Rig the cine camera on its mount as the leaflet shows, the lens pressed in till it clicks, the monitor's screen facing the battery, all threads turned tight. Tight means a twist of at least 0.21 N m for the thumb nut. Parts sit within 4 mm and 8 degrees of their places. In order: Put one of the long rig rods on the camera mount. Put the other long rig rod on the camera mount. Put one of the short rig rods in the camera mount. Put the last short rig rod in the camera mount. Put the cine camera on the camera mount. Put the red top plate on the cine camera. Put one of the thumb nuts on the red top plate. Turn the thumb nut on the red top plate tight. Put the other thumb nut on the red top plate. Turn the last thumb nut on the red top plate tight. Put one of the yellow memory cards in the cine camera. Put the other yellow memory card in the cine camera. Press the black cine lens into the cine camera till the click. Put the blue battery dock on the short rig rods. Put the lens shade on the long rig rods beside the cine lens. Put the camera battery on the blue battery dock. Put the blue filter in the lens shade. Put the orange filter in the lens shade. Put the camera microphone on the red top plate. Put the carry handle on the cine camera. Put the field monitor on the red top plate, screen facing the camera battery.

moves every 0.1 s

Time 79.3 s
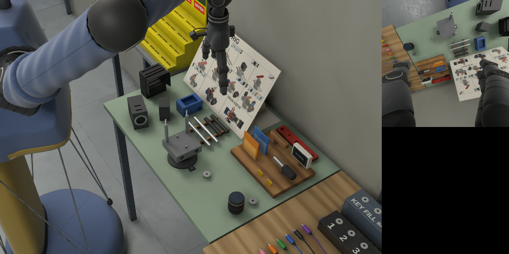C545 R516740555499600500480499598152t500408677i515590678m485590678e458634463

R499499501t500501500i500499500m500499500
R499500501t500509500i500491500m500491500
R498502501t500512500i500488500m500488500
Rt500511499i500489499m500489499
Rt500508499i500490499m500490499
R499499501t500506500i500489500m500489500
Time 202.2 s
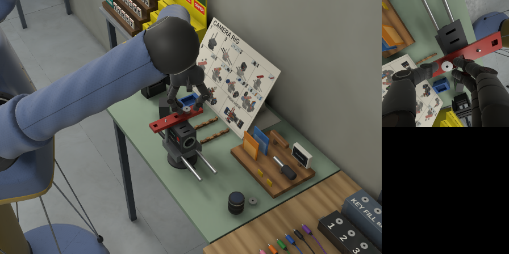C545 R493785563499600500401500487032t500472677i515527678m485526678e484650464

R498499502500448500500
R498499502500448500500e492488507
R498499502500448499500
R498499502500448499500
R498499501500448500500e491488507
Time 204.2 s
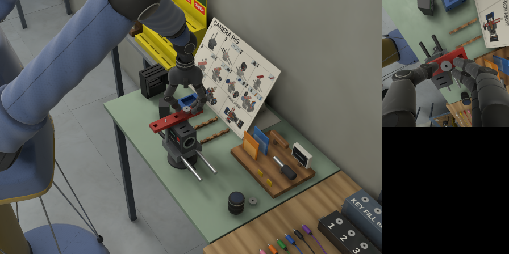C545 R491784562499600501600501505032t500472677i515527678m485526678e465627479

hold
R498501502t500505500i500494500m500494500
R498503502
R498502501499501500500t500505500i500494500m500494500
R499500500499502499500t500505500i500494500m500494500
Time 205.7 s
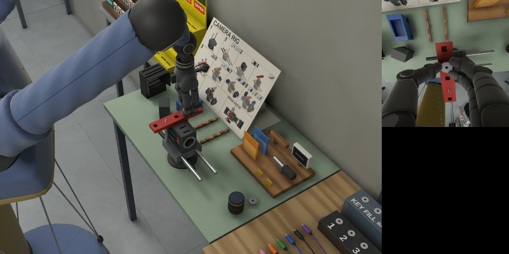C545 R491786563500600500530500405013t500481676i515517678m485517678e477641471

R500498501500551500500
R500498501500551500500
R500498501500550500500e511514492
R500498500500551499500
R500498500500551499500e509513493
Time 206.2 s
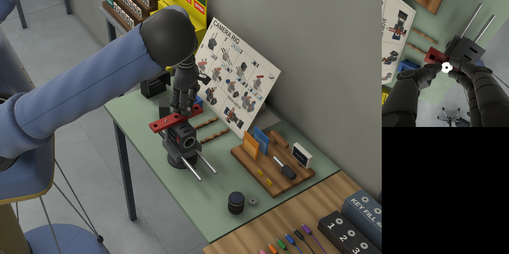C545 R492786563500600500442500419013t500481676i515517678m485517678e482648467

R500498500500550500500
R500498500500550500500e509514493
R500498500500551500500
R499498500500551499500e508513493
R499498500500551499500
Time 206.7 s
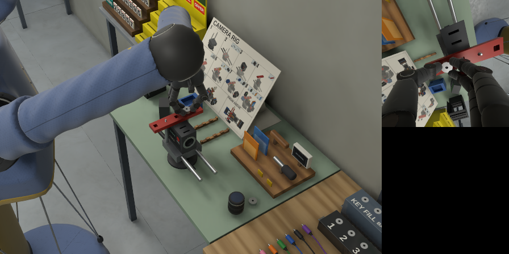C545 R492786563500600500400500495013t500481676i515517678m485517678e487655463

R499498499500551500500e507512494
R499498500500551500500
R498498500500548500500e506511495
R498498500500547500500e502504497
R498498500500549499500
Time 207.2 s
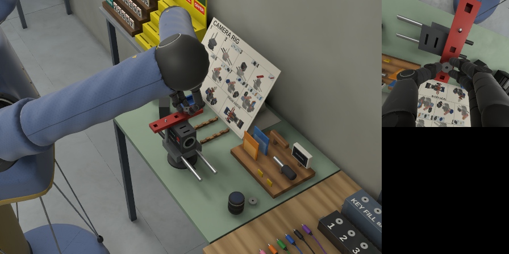C545 R492786562499600500433500574013t500482676i515518678m485517678e489659461

R497498500500550499500e504508496
R497498500500550500500
R498498501500550500500e506511497
R497498501500551500500
R497498501500551500500e506512496
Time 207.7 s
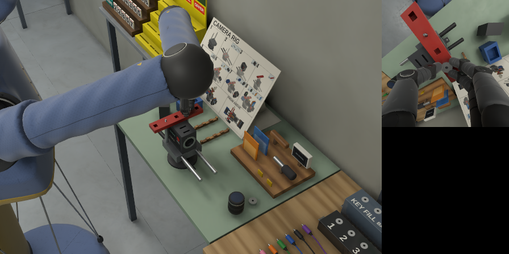C545 R492786562499600500518500598013t500481676i515517678m485517678e492664460

R497498502500550500500
R497498502500550499500e505510498
R498498502500546499500
R498498502500527500500
hold
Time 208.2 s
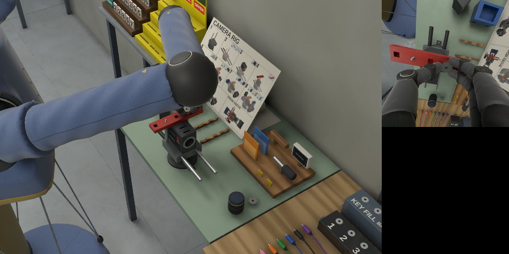C545 R491786562500600500576501565013t500481676i515517678m485517678e494669459

hold
R499498501500501500500t500516494i500487495m500486495e498495500
R499497501500502500500t500507498i500494498m500494498e495490501
Rt500499500i500501500m500501500e494488501
R498496501500497500500t500499500i500502500m500502500e494488501
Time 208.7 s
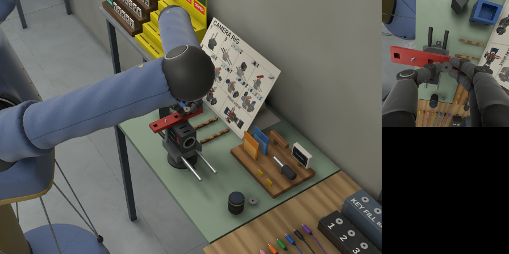C545 R491786562499600500577501564017t500479677i515519678m485519678e492666460

R499496501500492499500t500498500i500503500m500503500e496491500
R499496500500486499500t500497499i500503499m500503499e497494499
R499497500500472500500t500493500i500507500m500507500e497494499
R500497500500459500500t500494500i500506500m500507500
R500498500500452500500m500504500e495491502
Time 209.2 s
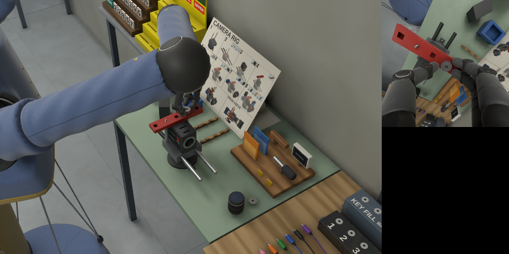C545 R491785562500600500539500592031t500473676i515526678m485526678e490660460

R500499500499451500500
R500499501499451500500e499498501
R500499501500453500500
R501499501500453500500
R501498501500453500500e495491504
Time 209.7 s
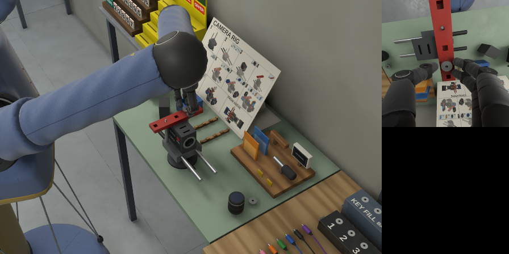C545 R492785562500600500455500589032t500472676i515526678m485527678e488657461

R499499502499451500500
R499499502499450500500e493489506
R499499502500450500500
R500499502500450500500e493489504
R499498502500449500500
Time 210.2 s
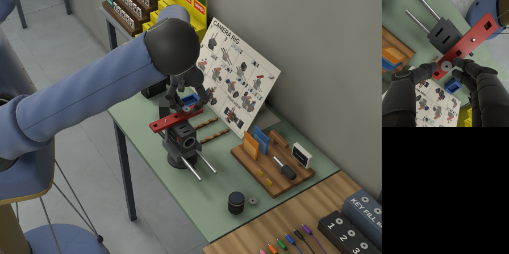C545 R493785563499600500402500521032t500472676i515526678m485527678e485651464

R499498502500448500500e492487507
R498499502500447500500
R498499502500448499500e492488508
R498499502500449500500
R498499502500448500500e491488508
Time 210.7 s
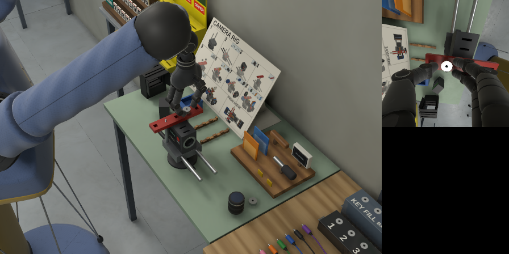C545 R492785563499600500425500434032t500472676i515526678m485527678e480644468

R498499501500448500500
R497499501500448500500e490487509
R498498501500447500500
R498498501500447500500
R497499501500447500500e489489509
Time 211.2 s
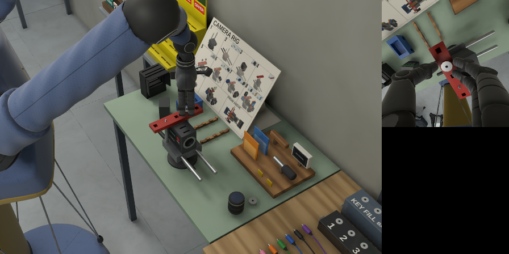C545 R492785564499600500510500401032t500472676i515526678m485527678e474637472

R497499500500448500500
R497499500500449500500
R498498500500449500500e489488510
R498499499500448500500
R498499499500447500500
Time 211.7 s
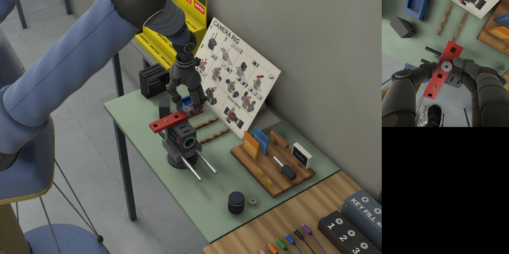C545 R491785563499600500586501449032t500472676i515526678m485527678e467630477

R498499499500447500500e488489511
R499499499500450500500
R499498500500468500500
R499499500500487500500
hold
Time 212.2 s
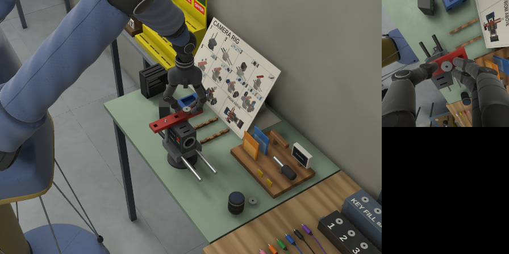C545 R491785563499600500600501505032t500472676i515526678m485527678e463625481

hold
R499501501t500503500i500497500m500497500
R499503501t500504500i500495500m500495500
Rt500504500
R499500501499502500500t500504500i500495500m500495500
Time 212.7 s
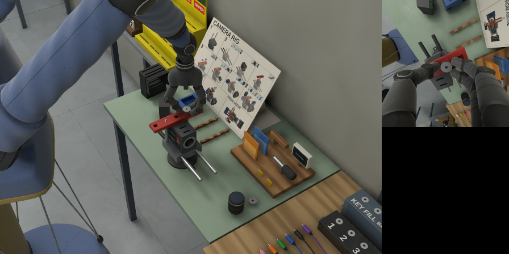C545 R491786563499600500600501504024t500476676i515522678m485522678e463626481

R498499501499504500500t500504500i500495500m500495500
R498499502500508499500t500504500i500495500m500495500
R498499502500522499500t500504500i500499500m500495500e520519483
R499499502500538500500t500504499i500497499m500497499e536536470
R500499501501548500500t500513494i500489495m500488495
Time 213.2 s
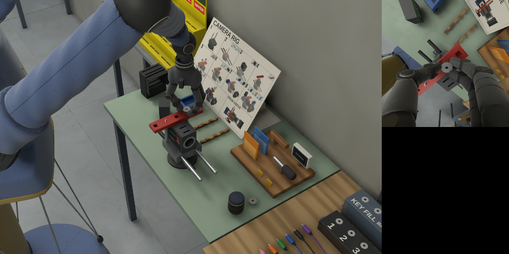C545 R491786563499600500594501465016t500480677i515519678m485519678e470633476

R500499501500551500500t500522489i500481492m500480491
R499498502500551499500t500526487i500480492m500480491
R499498503500552499500m500481492
R500498502500551500500
R501498502500551500500e512515494
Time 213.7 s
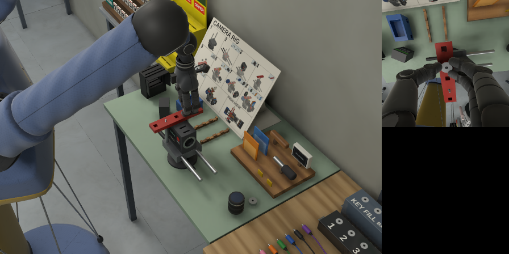C545 R491786563499600500529500404013t500481675i515517677m485517677e479643469

R501498502500551500500
R500498501500552499500e510514493
R501498501500552499500
R501498501500552500500e510514492
R501497500501550500500
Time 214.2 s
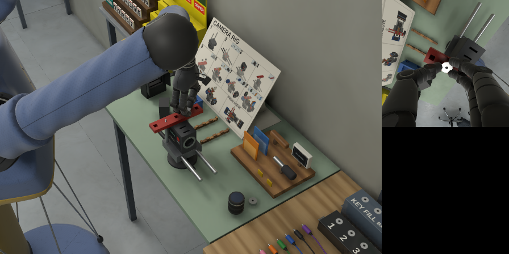C545 R492786563499600500441499419013t500481675i515517677m485517677e484650466

R500498500500550499500e509513493
R500498500500552499500
R500497500500551499500e508513494
R500497500501551500500
R499498500500550500500e506511495
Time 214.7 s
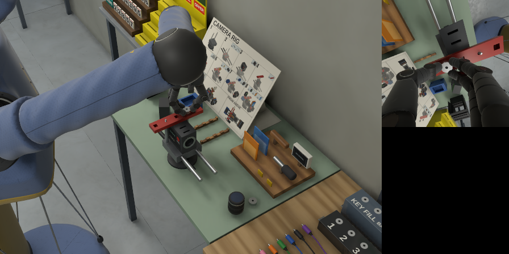C545 R492786563499600500400499498013t500481675i515517677m485517677e488657462

R499497500500547499500
R499497500500546499500e501503498
R499497500500548499500e502503497
R498497500500551500500
R498497500500551500500e506511495
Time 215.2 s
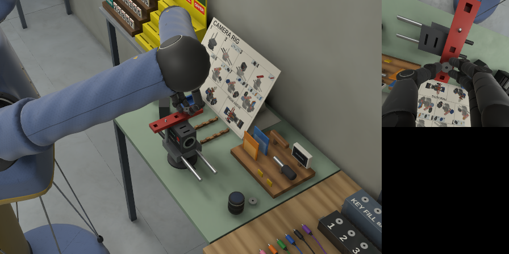C545 R492786562499600500434500575013t500481675i515517677m485517677e490660461

R498497500500551499500
R498497500500551499500e505510497
R498497501500551499500
R498497501500547500500
R498497501500540500500e502506499
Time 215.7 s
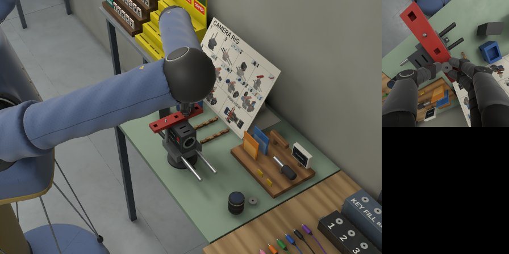C545 R492786562499600500516500599013t500481675i515517677m485517677e493666459

R498497501500533500500e494489503
R498497501500527499500e493486504
R498497501500519500500
R499497501
hold
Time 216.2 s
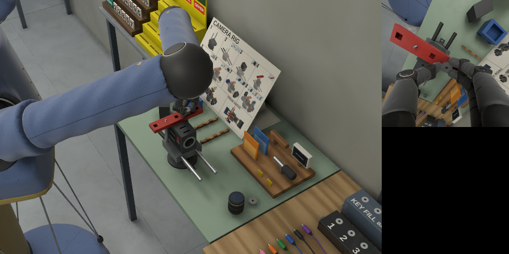C545 R491786562499600500548500588013t500481675i515517677m485517677e492664459

hold
R499497501499514499500
R498497501499528499500e503505500
R498497502500535500500
R498497502500533500500e503506498
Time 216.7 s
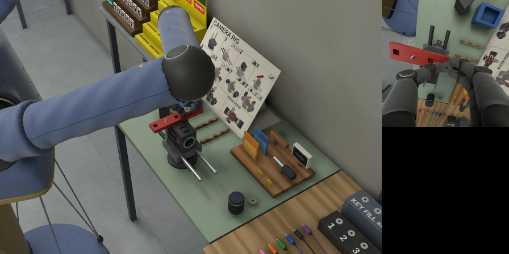C545 R491786562500600500576500565013t500481675i515516677m485517677e493666459

R499497501500521500500
Rm500479491
R499497501
hold
Rt500519492i500486495m500484494
Rt500507497i500495498m500494498
Rt500499500i500501500m500501500
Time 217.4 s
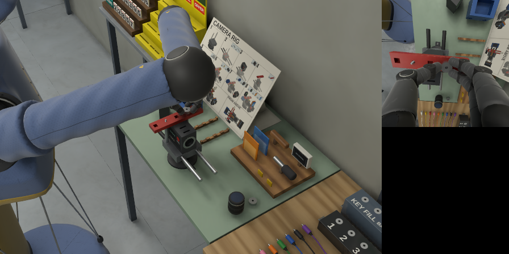C545 R491786562500600500583500555015t500480676i515517678m485518678e493666459

Rt500498500i500502500m500502500
Rt500498500i500503500m500503500
Rt500497500i500504500m500503500
Rt500493500i500509500m500507500
Rt500494500i500510500
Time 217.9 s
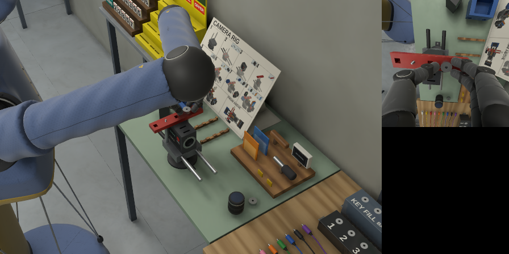C545 R491786562500600500584500555028t500474676i515524678m485524678e493666459

Rt500497500i500506500m500504500
Ri500502500
R498498501i500499500
R498493501
R499487501
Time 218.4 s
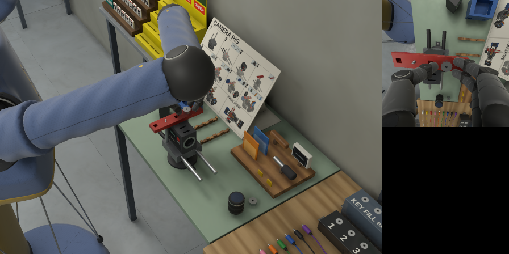C545 R491784562500600500584500555033t500472676i515527678m485527678e492665459

R499482501
R498481500
R498486500
R499494501
hold
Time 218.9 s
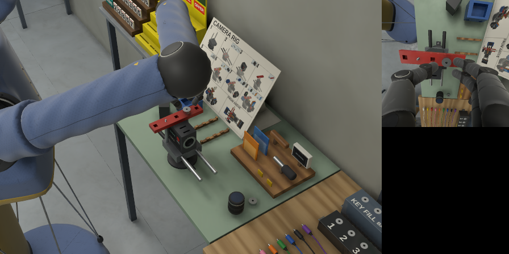C545 R491778562500600500584500555032t500472676i515527678m485527678e491662458

hold
R506496492500493500500
R514494482500484500500e495495481
R524499470500478500500e495498471
R531508463500477500500e497504467
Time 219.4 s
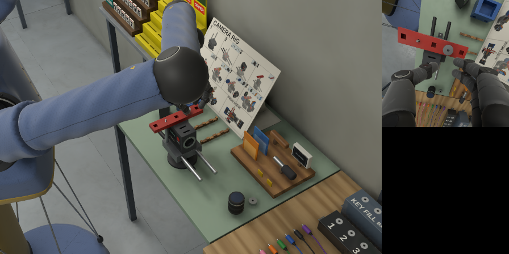C545 R498778553500600500569500572032t500472676i515527678m485527678e489661451

R536515458500478500500e499510465
R537518458500480500500e499512467
R535519460500482499500e499513470
R534521460499483499500e500514472
R533522460499483499500e500515474
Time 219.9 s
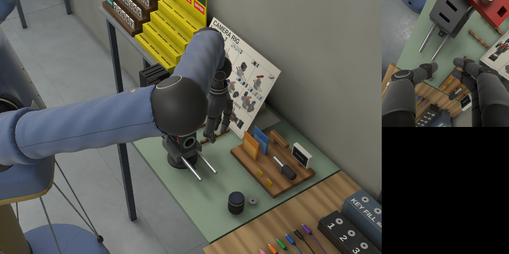C545 R517789531499600500540500591032t500472676i515527678m485527678e488666434

R534524461500484499500e500516476
R534525461500484499500e500516477
R533526461500483499500e501517481
R532528462499482499500e501517483
R531530464499482499500e503521484
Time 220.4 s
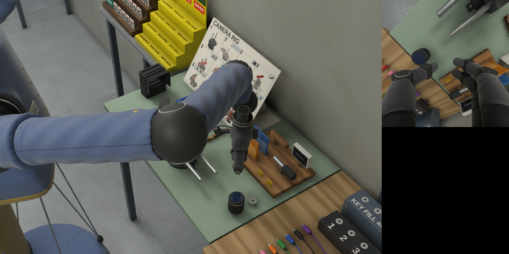C545 R535804511499600500511500599032t500472676i515527678m485527678e488674423

R530532465500480499500e506533481
R528534468500479499500e506533483
R520534476500482499500e507531490
R512527487500486499500e507532491
R504515495e505525493
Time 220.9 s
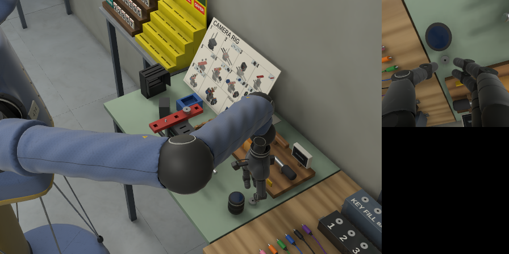C545 R546820498499600501480499598032t500472676i515527678m485527678e491688416

Re502513496
hold
hold
hold
hold
R499507501
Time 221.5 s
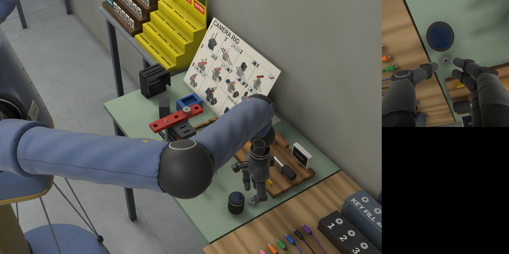C545 R546821498499600500480499598032t500472676i515527678m485527678e491691414

R499516500499499500500
R498521500
R498520500
R499515500
R499509500
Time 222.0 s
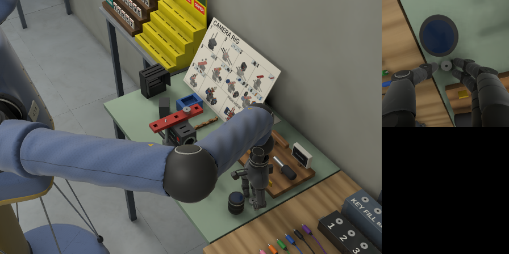C545 R546830497499600500479500598032t500472676i515527678m485527678e493697416

R498504501
hold
hold
hold
Rt500504500i500496500m500495500
hold
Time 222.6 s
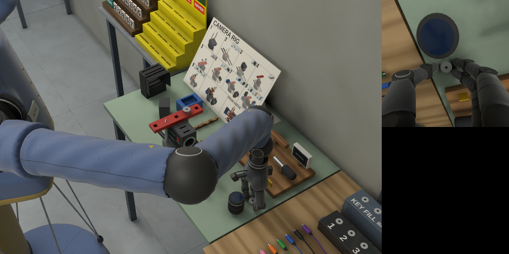C545 R546832498499600500479500598029t500474676i515525678m485525678e493698416

Rt500504500i500496500
Rt500504500i500496500m500495500
Rt500504500i500496500m500495500
R499499500t500504500i500496500
Rt500499500i500496500m500499500
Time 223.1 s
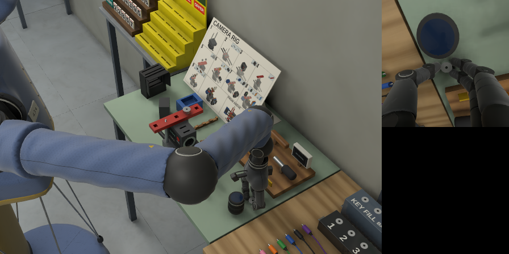C545 R546832497499600500479500598019t500478677i515521678m485520678e493698416

Rt500503499i500498499m500497499
Rt500511496i500493497m500491497
Rt500518493i500488495m500487495
Rt500518492i500487495m500486494
Rt500517493i500487496m500485495
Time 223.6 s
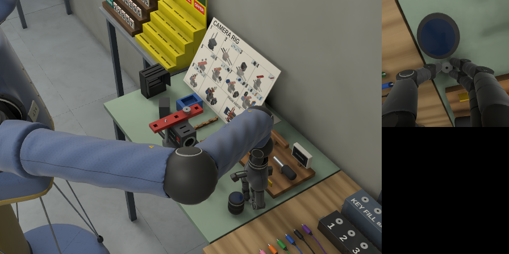C545 R546832497499600500479500598015t500481675i515519677m485518677e493698416

hold
hold
hold
R499497501
R499493501
R499481501e497489499
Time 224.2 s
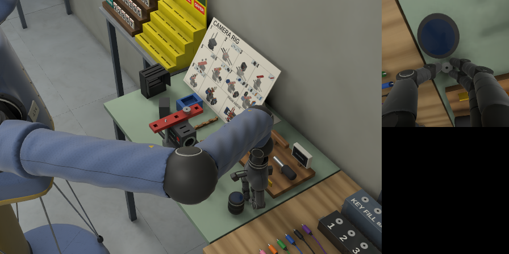C545 R546831497499600500479500598014t500481675i515518677m485518678e493697416

R497468502500498500500
R494455504500488500500
R492450505500476500500
R490451507500466500500e490467503
R487456509499460501500e490465507
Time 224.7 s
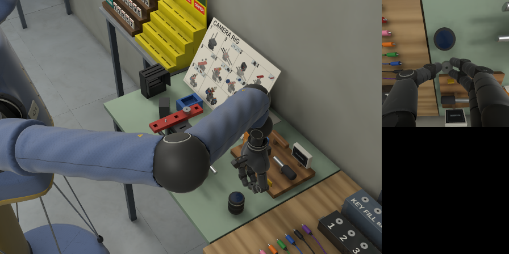C545 R543810499500600501451499587014t500481675i515518677m485518678e488683414

R483460512499458501500e491469508
R481464514499458500500e491473507
R479466516500457500500e491473508
R477469516500458501500e492475509
R475472518499458501500e492476509
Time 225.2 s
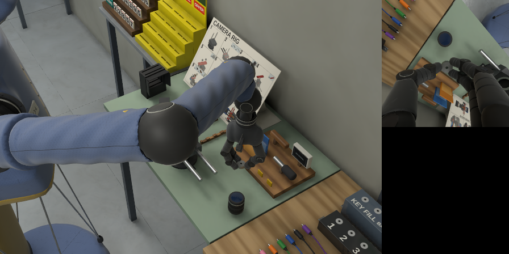C545 R534792506500600500404500529014t500481675i515518677m485518678e483667418

R473475519499458500500e492478510
R472477521500457500500e492479511
R471479521500457501500e492480510
R469481522500457501500e493481512
R469483522500458501500e493482513
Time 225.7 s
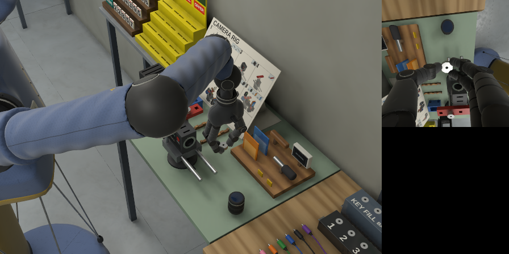C545 R520781517500600500411500454014t500481675i515518677m485518678e478655424

R469485523500458501500e494483513
R468488523500458501500e494484514
R468489523500458501500e495485515
R469491523500458500500e495486515
R468493524500457500500e496487516
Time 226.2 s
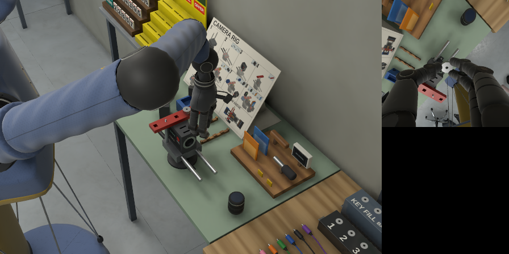C545 R504775528500600500467500405014t500481675i515518677m485518678e474645432

R468495523500457501500e496488517
R470496522500458501500e496489517
R471497521500457501500e497490516
R472498520501457501500e497491516
R473500519500458501500e498492516
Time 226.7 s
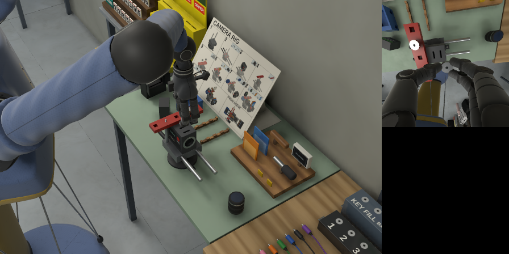C545 R489774539500600500543500410014t500481675i515518677m485518678e471638443

R475501518500458501500t500515494i500487495m500485494e498493517
R477502517500458501500e498494517
R479503515501458501500e498494515
R481504514501458500500
R484505512500457500500
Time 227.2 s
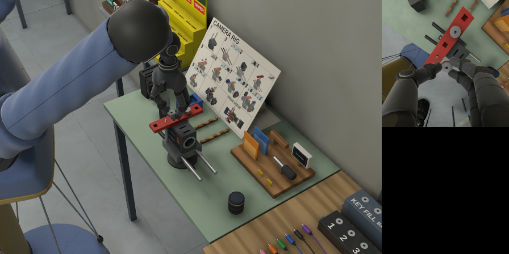C545 R478775548499600500594501465014t500481675i515518677m485518678e470633453

R486506510500459500500e499498513
R489507508500466501500e500499511
R492508506500475500500e502501508
R495505504501486500500e503503504
hold
